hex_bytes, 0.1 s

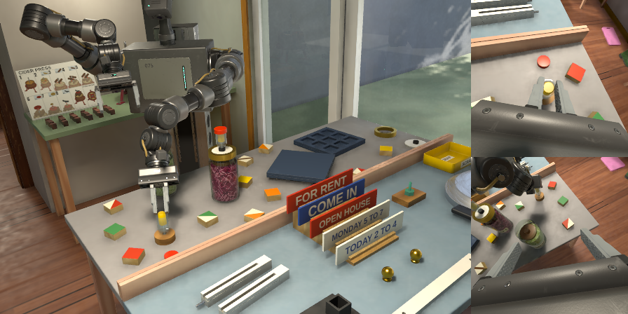R -416 440 1428, 22 71 -67, -95 0 -31, 110. L -249 637 1072, 9 71 -70, -99 0 -12, 20. Base. Camera 737, -3 41 91, 100 6 0

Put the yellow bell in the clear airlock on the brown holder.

800800800800800800011800800800800800800B5A800800800
